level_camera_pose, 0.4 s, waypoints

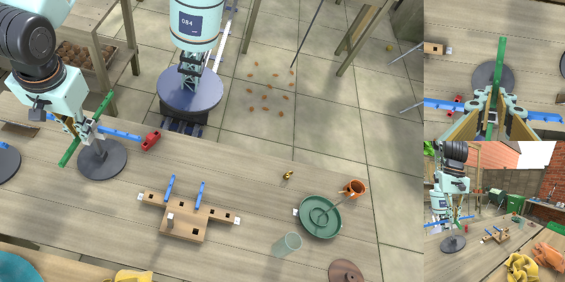R -293 648 427, -1 99 11, -98 -3 21, 11. Base. Camera 1679, 10 83 55, 99 -12 0
R427662357499599511402497521011 B500500500

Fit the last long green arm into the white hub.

R427664357500599511402498520000
